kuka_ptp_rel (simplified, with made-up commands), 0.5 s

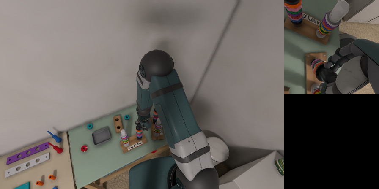R joints -17 49 123 8 132, 434 131 232, 24 54 -80, -34 -73 -59, 31, tips 13 24 124, 25 68 125, 6 72 125. Torso joints 877. Base. Camera 16 164 1083, 62 -8 -78, -12 -99 0

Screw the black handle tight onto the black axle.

PTP_REL {A1 -2.14, A2 -0.19, A3 0.74, A4 -0.76, A5 22.67}
GRIP(15.5)
SET_thumb({thumb_x 1.5, thumb_y 0.2, thumb_z 0.1})
